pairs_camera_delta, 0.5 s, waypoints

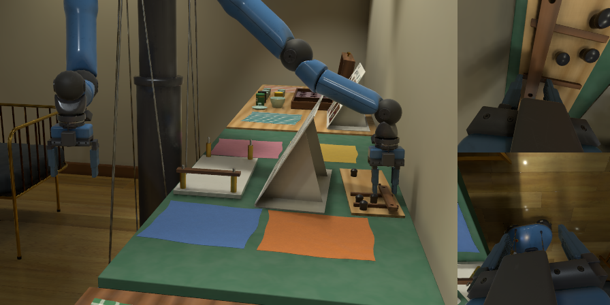R -399 49 1435, -2 97 26, -100 -2 0, 94. L 450 105 1604, 2 98 21, -99 -1 11, 44. Base. Camera 1338, 2 -97 -26

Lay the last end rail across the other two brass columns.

R: position x=+0 y=+0 z=+0 | L: position x=+0 y=+1 z=+0 rotation rx=+0.0 ry=+0.4 rz=+0.3 grip=-44 | base forward=+0 left=+0 turn_left=+0.0
